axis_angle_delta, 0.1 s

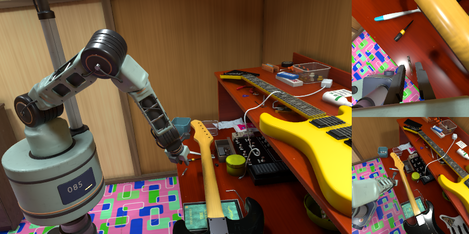R 378 374 43, -9 46 -88, 98 20 0, 20. Camera 1031 -352 704, -62 67 -41, 76 65 -10

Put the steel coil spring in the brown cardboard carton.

position: -0.5 -0.2 -1.3; rotation: 0.23 0.13 0.97 2.4
